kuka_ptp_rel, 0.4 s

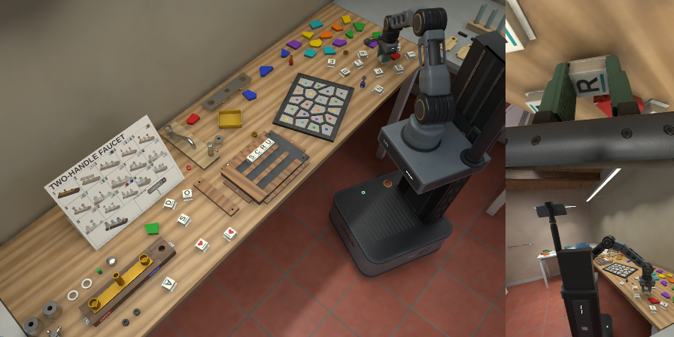R joints 106 45 88 0 47 -99, -82 -497 36, 0 0 -100, -12 -99 0, 33. Torso joints 516. Base. Camera 1080 772 1419, -20 -54 -82, -93 37 -1

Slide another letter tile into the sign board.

PTP_REL {A1 -6.44, A2 -13.32, A3 12.77, A4 -0.03, A5 0.66, A6 25.49}
GRIP(21.2)
